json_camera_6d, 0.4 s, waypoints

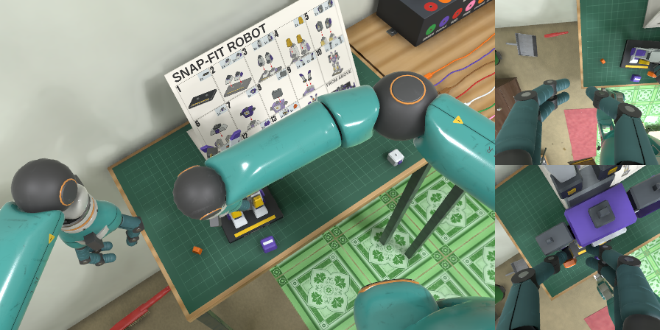R -45 71 802, 9 14 99, 99 -10 -7, 28, tips 0 -25 146, 12 20 147, -12 20 146. L -221 138 718, 11 47 88, 90 -43 11, 24, tips 0 21 146, 12 -19 146, -12 -20 147. Base. Camera 898, -12 -47 -88
{"right": {"position": [-0.045, 0.071, 0.802], "rotation": [-0.084, -0.985, 0.151, 0.993, -0.096, -0.072], "gripper": 0.028, "thumb": [0.000, -0.025, 0.146], "index": [0.012, 0.020, 0.147], "middle": [-0.012, 0.020, 0.146]}, "left": {"position": [-0.221, 0.138, 0.718], "rotation": [-0.426, -0.774, 0.469, 0.898, -0.426, 0.111], "gripper": 0.024, "thumb": [0.000, 0.021, 0.146], "index": [0.012, -0.019, 0.146], "middle": [-0.012, -0.020, 0.147]}, "base": [0.000, 0.000, 0.000]}

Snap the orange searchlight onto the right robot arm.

{"right": {"position": [-0.039, 0.074, 0.813], "rotation": [-0.091, -0.984, 0.156, 0.990, -0.106, -0.092], "gripper": 0.012, "thumb": [0.000, -0.018, 0.145], "index": [0.012, 0.020, 0.147], "middle": [-0.012, 0.020, 0.146]}, "left": {"position": [-0.220, 0.137, 0.718], "rotation": [-0.425, -0.773, 0.470, 0.898, -0.426, 0.112], "gripper": 0.024, "thumb": [0.000, 0.021, 0.146], "index": [0.012, -0.019, 0.147], "middle": [-0.012, -0.020, 0.147]}, "base": [0.000, 0.000, 0.000]}
